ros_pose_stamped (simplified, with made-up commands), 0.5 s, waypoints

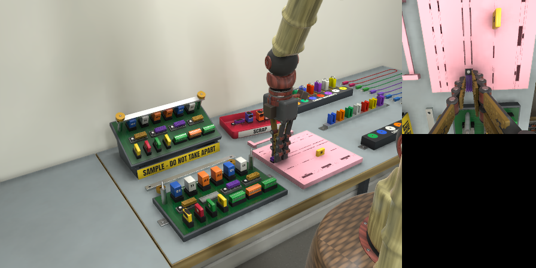R 510 -142 41, -1 0 -100, -100 3 1, 13. Base. Camera -160 514 589, 77 -45 -46, -53 -84 -6
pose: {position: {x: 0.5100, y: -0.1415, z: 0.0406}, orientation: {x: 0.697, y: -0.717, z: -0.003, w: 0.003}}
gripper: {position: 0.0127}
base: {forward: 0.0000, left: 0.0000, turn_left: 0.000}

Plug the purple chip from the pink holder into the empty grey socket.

pose: {position: {x: 0.5092, y: -0.1375, z: 0.0830}, orientation: {x: 0.684, y: -0.729, z: -0.003, w: 0.003}}
gripper: {position: 0.0063}
base: {forward: 0.0001, left: 0.0000, turn_left: 0.000}
